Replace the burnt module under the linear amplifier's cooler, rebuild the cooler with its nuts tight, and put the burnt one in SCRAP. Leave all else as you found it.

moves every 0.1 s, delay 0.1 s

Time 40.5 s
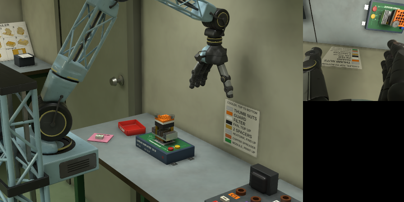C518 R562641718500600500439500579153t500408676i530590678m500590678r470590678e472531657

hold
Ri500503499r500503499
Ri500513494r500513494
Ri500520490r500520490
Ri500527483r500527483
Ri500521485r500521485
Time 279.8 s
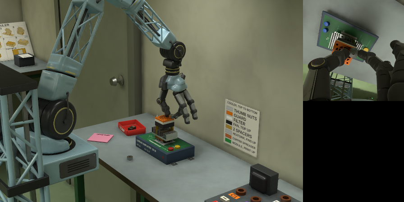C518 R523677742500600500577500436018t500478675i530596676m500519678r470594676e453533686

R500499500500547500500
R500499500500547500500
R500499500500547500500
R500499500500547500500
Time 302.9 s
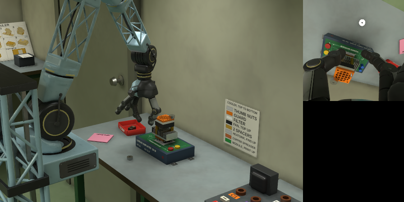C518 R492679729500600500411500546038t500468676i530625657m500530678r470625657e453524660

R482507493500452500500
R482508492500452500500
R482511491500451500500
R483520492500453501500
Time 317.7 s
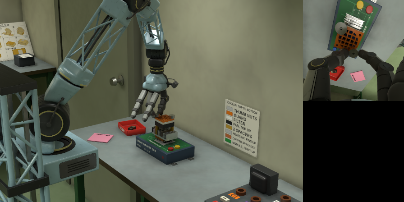C518 R507676745500600500437500422021t500477676i530625657m500521678r470625657e484538655

R500500500500538500500t500512495i500494505m500484493r500493506
R500500500500546500500t500515494i500491508m500479491r500493506
R500499500500548500500i500492506r500492506
R500499500500547500500t500515495i500492506r500492506
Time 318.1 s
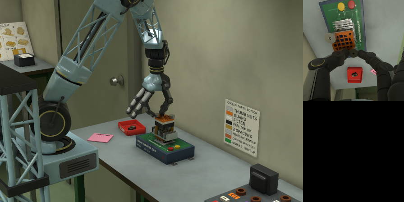C518 R507676746500600500402500480019t500478676i530617664m500520677r470617663e476534660

R500499500500547500500i500492506r500492506
R499499500500546500500i500492505r500492505
R499499500500546500500i500492505r500492505
R499499500500546500500r500492505
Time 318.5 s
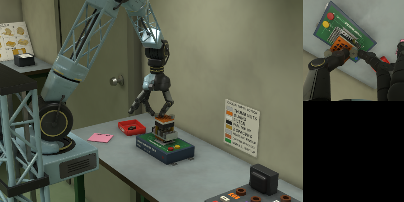C518 R507676746500600500413500549019t500478676i530607671m500520677r470607670e469532665

R499499500500547500500i500494504r500492505
R499499500500547500500
R499499500501546500500
R499499501501546500500i500500499r500499500
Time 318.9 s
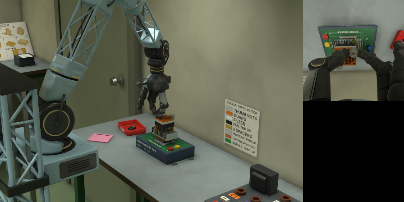C518 R507676746500600500458500591019t500478676i530602674m500520677r470600675e464531669

R499499501500546501500
R499499501500546501500i500500499r500499500
R499499501500547500500i500496502r500497501
R499499501500547500500i500494503
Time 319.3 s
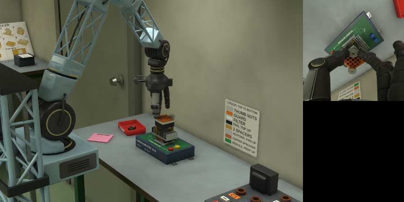C518 R507676745500600500536500593019t500478676i530600674m500520677r470597675e458530674

R500499501500546500500
R500499501500546500500
R500499501500546500500
R500499501500545500500
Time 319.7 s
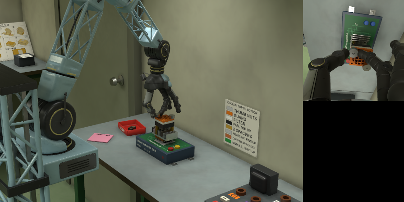C518 R507676745500600500583500555019t500478676i530596676m500520677r470596676e455529677

R500499501500544500500
R500499501500544500500
R500500501500544500500
R500500501500544500500
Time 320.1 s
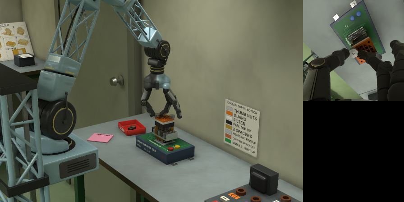C518 R507676745499600500598501482019t500478676i530596676m500520677r470596676e449529681

R500499501500545500500
R500499501500545500500
R500500501500544500500
R501500501500544500500
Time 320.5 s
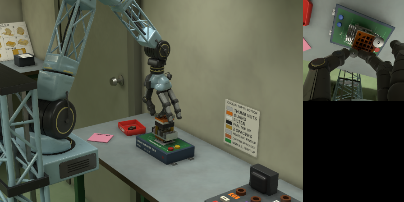C518 R507676745499600500565501424018t500479676i530596676m500520678r470596676e445530685

R501500500500546500500
R500500500499546500500
R500500500499546500500
R500500500500547500500t500513495i500499500m500481493r500499500
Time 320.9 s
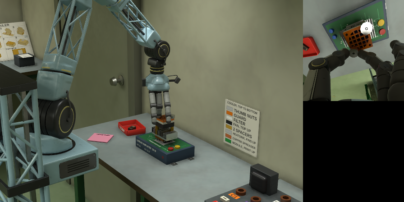C518 R507676746500600500501500400018t500479676i530596676m500520678r470596676e440531689

R500500500500547500500t500506498m500491497
R500500500500546500500t500499500i500501500m500499500r500501500e490503509
R500500500499537500500i500501500m500501500r500501500
R500500499500519500500t500499500
